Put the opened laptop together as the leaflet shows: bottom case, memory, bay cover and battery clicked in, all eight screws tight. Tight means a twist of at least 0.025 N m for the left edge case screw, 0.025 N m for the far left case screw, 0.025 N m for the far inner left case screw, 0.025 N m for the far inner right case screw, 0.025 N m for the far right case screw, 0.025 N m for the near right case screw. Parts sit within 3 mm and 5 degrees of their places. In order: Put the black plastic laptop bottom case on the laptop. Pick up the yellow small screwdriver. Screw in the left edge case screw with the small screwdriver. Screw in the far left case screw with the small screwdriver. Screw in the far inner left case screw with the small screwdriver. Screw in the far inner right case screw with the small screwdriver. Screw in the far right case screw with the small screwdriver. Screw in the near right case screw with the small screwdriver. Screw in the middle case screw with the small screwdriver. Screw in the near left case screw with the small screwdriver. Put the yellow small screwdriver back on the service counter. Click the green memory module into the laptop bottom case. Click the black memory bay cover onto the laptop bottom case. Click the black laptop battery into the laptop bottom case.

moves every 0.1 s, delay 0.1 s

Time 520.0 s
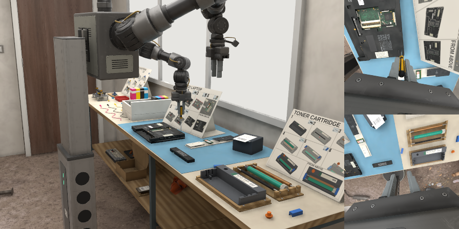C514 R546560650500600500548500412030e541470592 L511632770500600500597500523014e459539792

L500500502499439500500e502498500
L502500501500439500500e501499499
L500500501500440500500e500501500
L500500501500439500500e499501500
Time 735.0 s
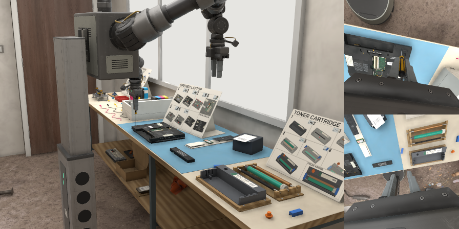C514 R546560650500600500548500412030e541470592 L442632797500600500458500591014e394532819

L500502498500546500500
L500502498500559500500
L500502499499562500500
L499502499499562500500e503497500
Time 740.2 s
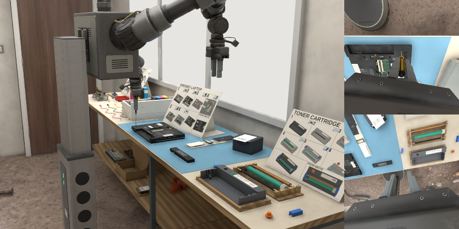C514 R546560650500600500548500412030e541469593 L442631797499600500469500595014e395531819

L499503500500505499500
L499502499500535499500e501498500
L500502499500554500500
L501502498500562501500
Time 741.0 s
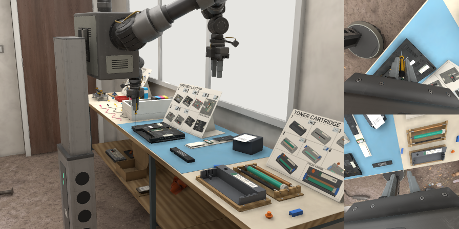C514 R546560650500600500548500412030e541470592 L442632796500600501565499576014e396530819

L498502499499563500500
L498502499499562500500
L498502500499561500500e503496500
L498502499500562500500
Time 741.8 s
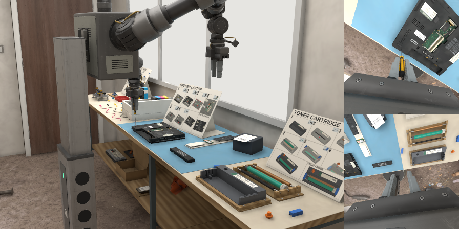C514 R546560650500600500548500412030e541470592 L441632796500600501566501425014e396528819

L498502501499563500500
L498502500500562500500
L500502500500562501500
L500502502499562501500
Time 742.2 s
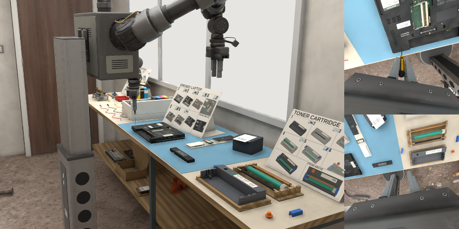C514 R546560650500600500548500412030e541470592 L441632797501600501486501401014e396526820

L500502502499563501500e505496500
L500502502499563500500
L500502500500550500500
L499502500500526500500
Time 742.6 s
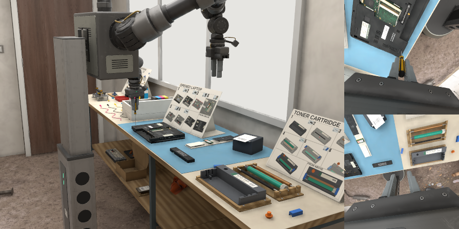C514 R546560650500600500548500412030e541469593 L441632797500600500417500445014e397525820

hold
hold
L500502500500501501500
hold
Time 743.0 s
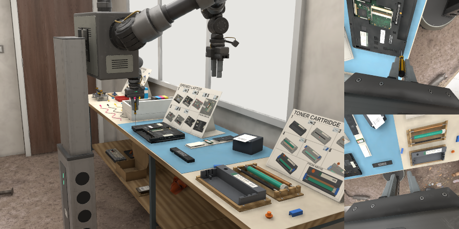C514 R546560650500600500548500412030e541470593 L441632797500600500410500456014e397525820

hold
L499500500
L499498500500497500500
L499497499500477500500
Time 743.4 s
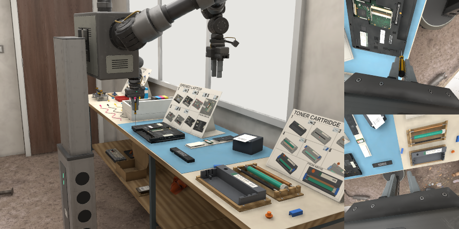C514 R546560650500600500548500412030e541470593 L441632797500600500410500456014e398525820

L499498499500455500500e499500500
L499499499500442500500
L500500499500439500500
L500500499500439500500
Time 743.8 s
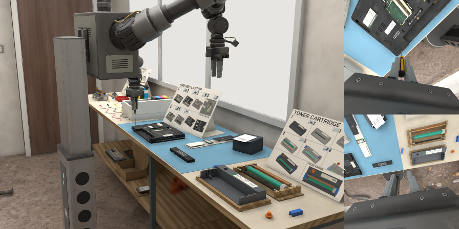C514 R546560650500600500548500412030e541469593 L441631797500600500453500412014e397525820

L500500499500440500500e499502500
L500500499500439500500
L500500499500439500500
L500500499500438500500
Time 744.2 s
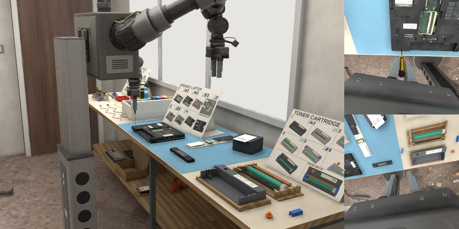C514 R546560650500600500548500412030e541470592 L441631797500600500535500406014e396526820

L500500499500439500500e502501499
L501500499500439500500
L502499499500439500500
L501500499500439500500
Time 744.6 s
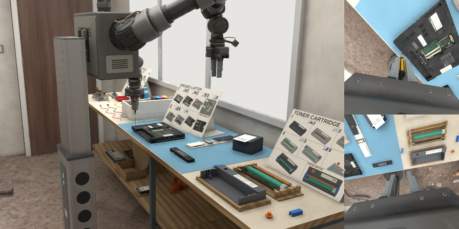C514 R546560650500600500548500412030e541470592 L441631796500600500594500466014e396527819

L501500500500439500500
L501500500500439500500e503502499
L501500500500439500500
L501500500500439500500
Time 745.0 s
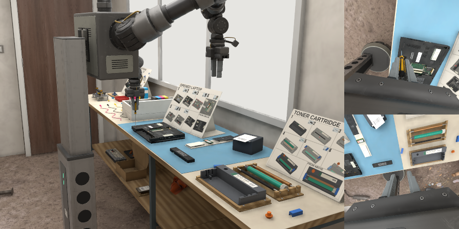C514 R546560650500600500548500412030e541470592 L442631796500600500587500548014e395529819

L500500501500439500500
L501500501500439500500
L500500501500438500500e499501500
L500501501500439500500
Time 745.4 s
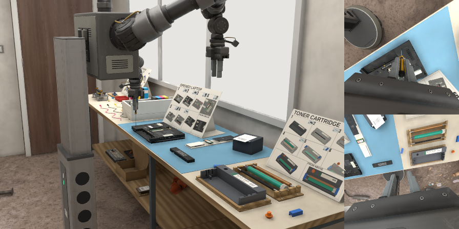C514 R546560650500600500548500412030e541470592 L442631797500600500521500598014e395530819

L501500501500443500500
L500502501499463500500
L500503501499488500500
L500503500500520500500
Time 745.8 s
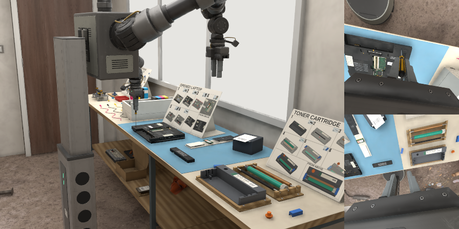C514 R546560650500600500548500412030e541470592 L442632797500600500458500591014e395531819

L500502499500546500500e504499500
L500502499500559500500
L500503498500561500500
L500503498500562500500e503497501
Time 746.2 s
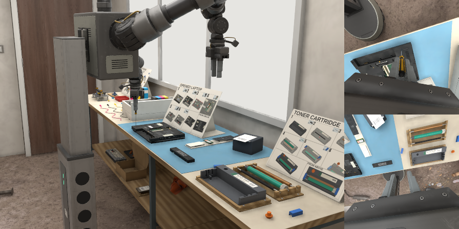C514 R546560650500600500548500412030e541470593 L442632797500600500517500599014e395530819

L499503498500562500500
L499503499499563500500
L499502499499563500500
L498502499499563500500e503496500
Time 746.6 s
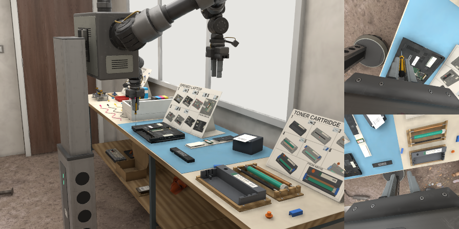C514 R546560650500600500548500412030e541470592 L442632796500600501586500552014e396529819

L498502499499563500500
L498503500499562500500
L498503499500563500500
L498503499500563500500
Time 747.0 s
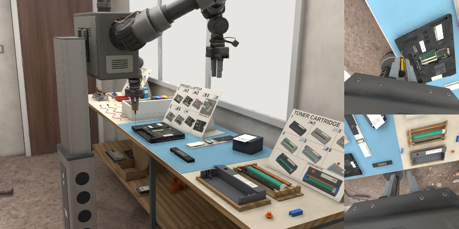C514 R546560650500600500548500412030e541470592 L441632796500600500595500469014e396528819

L499502500499562501500e503496501
L499502501499562501500
L499502501499562501500
L498502500500562500500
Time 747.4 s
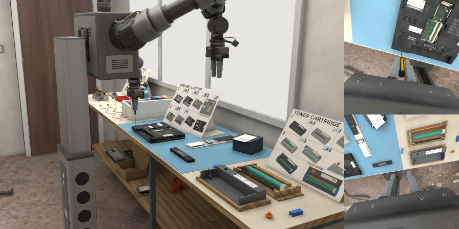C514 R546560650500600500548500412030e541470592 L441632797500600500539500408014e397527819

L498502500500563500500e504496500
L499503502499562500500
L500503502499563501500
L500503501500563501500
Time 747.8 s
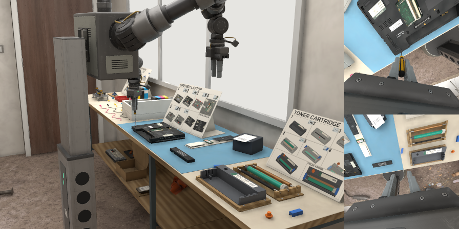C514 R546560650500600500548500412030e541470592 L441632797500600500456500410014e397525820

L501503501500559501500
L500502500500539501500
L499502500500517500500
hold
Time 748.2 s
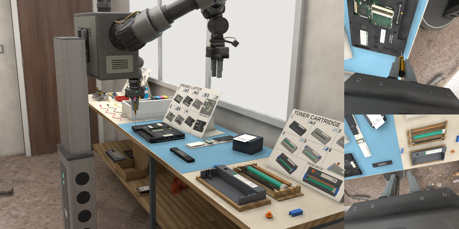C514 R546560650500600500548500412030e541470592 L441632797500600501411500455014e398525820

hold
hold
hold
hold
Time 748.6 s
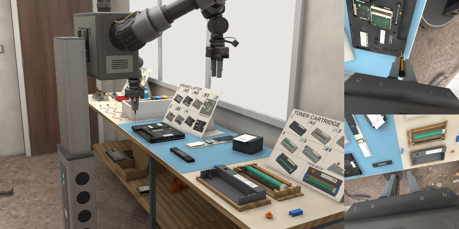C514 R546560650500600500548500412030e541470592 L441632797500600501410501457014e398525820

L499500500
L499498501499496500500
L499497501499476500500e499497500
L499498499500455500500
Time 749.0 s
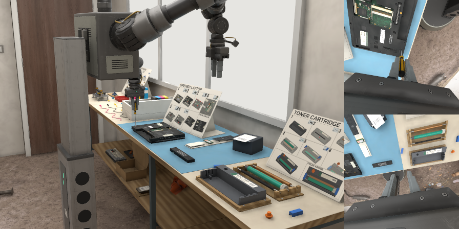C514 R546560650500600500548500412030e541470592 L441631798500600500412500452014e398525820

L499499498500443500500
L499500498500440500500
L500500499500439500500e500501500
L500500499500439500500
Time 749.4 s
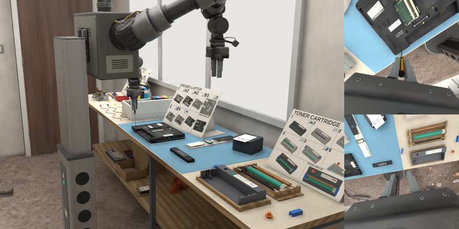C514 R546560650500600500548500412030e541470592 L441631797500600500472500404014e396525820

L500500498500439500500
L500500498500438500500
L501500499500439500500
L501499499500439500500e502502499
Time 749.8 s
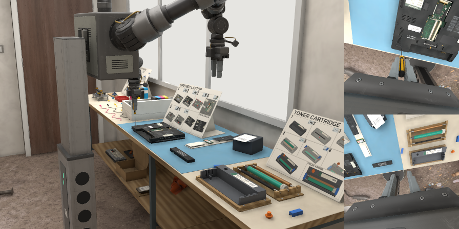C514 R546560650500600500548500412030e541470592 L441631796500600500555500416014e396526820

L502500499500439501500
L502500499500439500500
L501500500500439500500
L501500500500439500500e500501500
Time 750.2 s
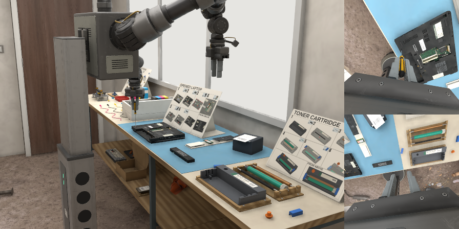C514 R546560650500600500548500412030e541470592 L441631796500600500599500486014e396528819

L501500500500439500500
L501500501500438500500
L500500501500438500500
L501500501500439500500
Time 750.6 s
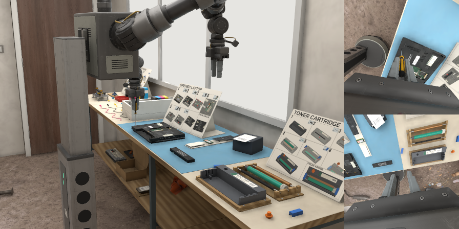C514 R546560650500600500548500412030e541470592 L442631796500600500575500566014e396529819

L501500501500439500500e500501500
L500500501500440500500
L500500501500440500500
L500501500500443500500
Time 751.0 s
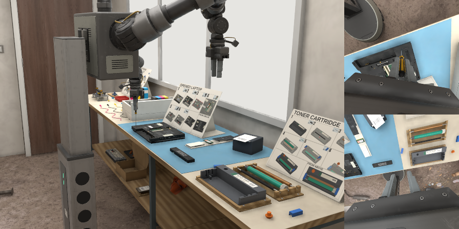C514 R546560650500600500548500412030e541470592 L442631797500600500500500600014e395530819

L500502500500462500500
L500503500500488500500
L500503499500520500500e503499500
L500502499500546500500
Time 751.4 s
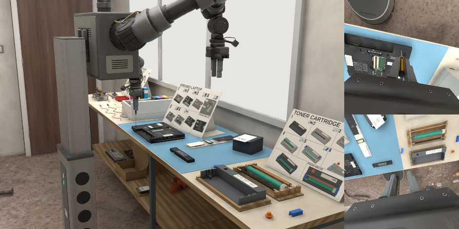C514 R546560650500600500548500412030e541470592 L442632797500600500461500592014e395531819

L500502500499559500500
L500502499499562500500e502496501
L499502498500562500500
L499503498500563500500
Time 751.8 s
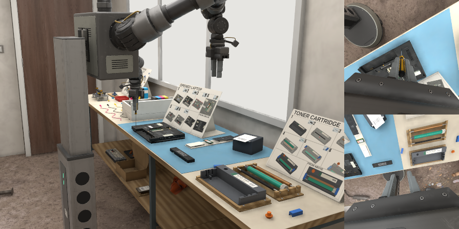C514 R546560650500600500548500412030e541470592 L442632797500600500537500593014e396530819

L499503498500563500500
L499502499499563500500e502497500
L498502499499563500500
L498502500499562500500
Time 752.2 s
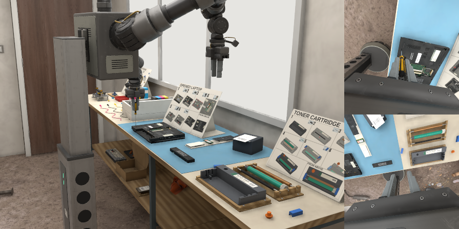C514 R546560650500600500548500412030e541470592 L442632796500600501595500532014e396529819

L498502500499562500500
L498502499500562500500e503497500
L498502499500563500500
L499502499500562501500
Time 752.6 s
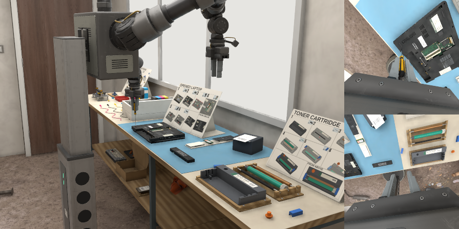C514 R546560650500600500548500412030e541470593 L441632796500600501586500449014e396527819

L499502501499562501500
L499502501499562501500e503495501
L498502501499562500500
L498502500500562500500
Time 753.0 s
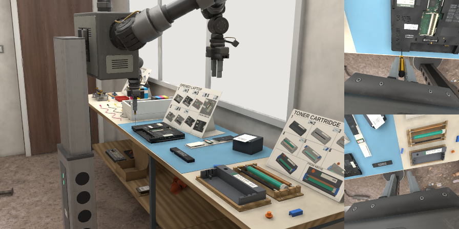C514 R546560650500600500548500412030e541470593 L441632797500600501518501402014e397526820

L500502501499562501500
L500503502499562501500
L500503502499562501500e505497500
L500502500500558500500
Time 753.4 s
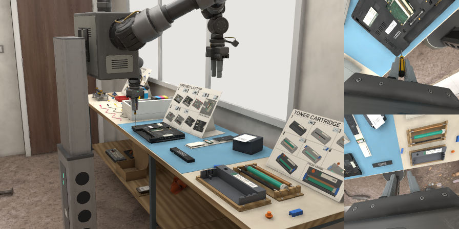C514 R546560650500600500548500412030e541470592 L441632797500600500438500422014e398525820

L499502500500539500500
hold
hold
hold
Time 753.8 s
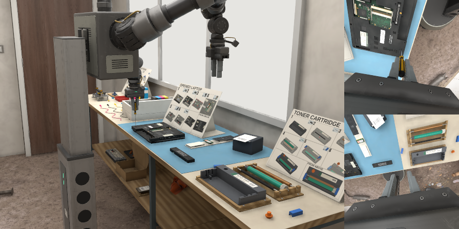C514 R546560650500600500548500412030e541470593 L441632797501600500410501456014e398524820

hold
L500502500500501501500
hold
hold
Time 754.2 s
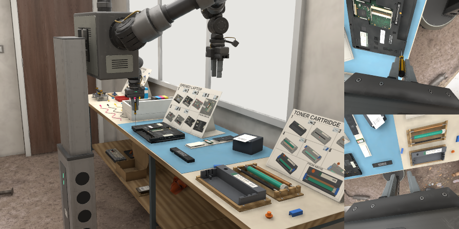C514 R546560650500600500548500412030e541469593 L441632797500600501410500457014e398524820

L499500500
L499498501499496500500
L499497499500476500500
L499498499500455500500e499500500
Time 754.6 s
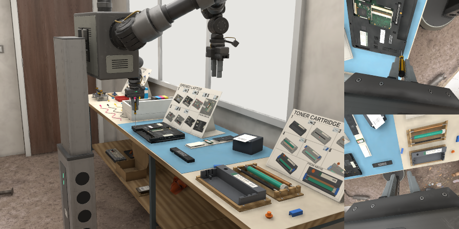C514 R546560650500600500548500412030e541470593 L441632798500600500412500452014e398524820

L499499499500443500500
L500500499500439500500
L500500499500439500500
L499500499500439500500e499501500
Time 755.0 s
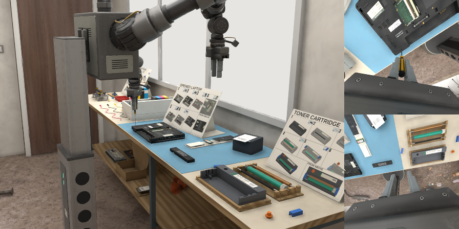C514 R546560650500600500548500412030e541470592 L441631797500600500472500404014e397525820

L500500499500439500500
L501500498500439500500
L500500499500439500500
L500500499500439500500
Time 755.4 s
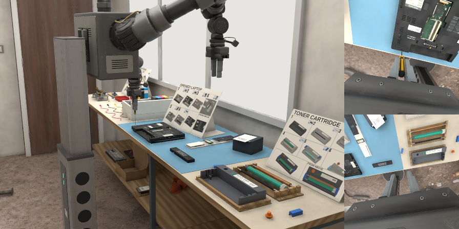C514 R546560650500600500548500412030e541470592 L441631796500600500554500416014e397526820

L501499499500439500500e502502499
L501500499500439500500
L502500500500439500500
L501500500500439500500
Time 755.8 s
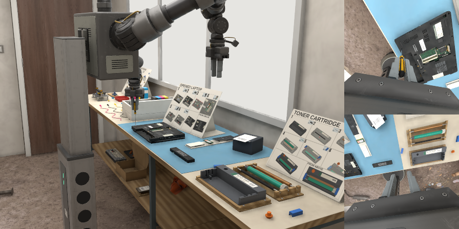C514 R546560650500600500548500412030e541470592 L441631796500600500599500486014e396527819

L501499500500439500500e503501499
L501500500500439500500
L501500500500439500500
L501501500500439500500
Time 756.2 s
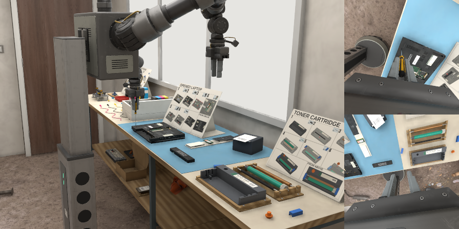C514 R546560650500600500548500412030e541470592 L442631796500600500575500566014e396528819

L501500501500439500500
L500500502499439500500e498500500
L500500503499439500500
L500501501500443500500
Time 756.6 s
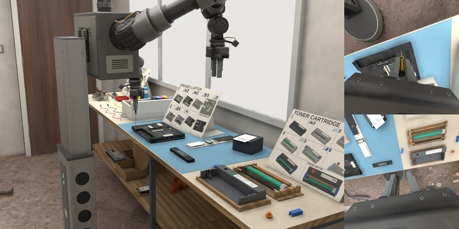C514 R546560650500600500548500412030e541470592 L442631797500600500499500600014e395529819

L499502500500463500500
L500503500500488500500
L500503500500520500500
L500502499500546500500
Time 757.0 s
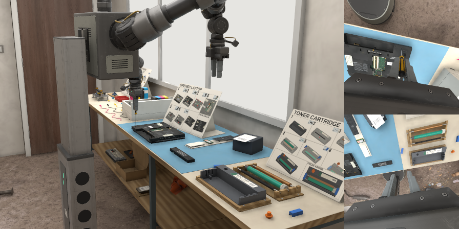C514 R546560650500600500548500412030e541470593 L442632797500600500461500592014e395530819

L500502498500559500500e504496501
L500502498500562500500
L499502498500562500500
L499502499499562500500
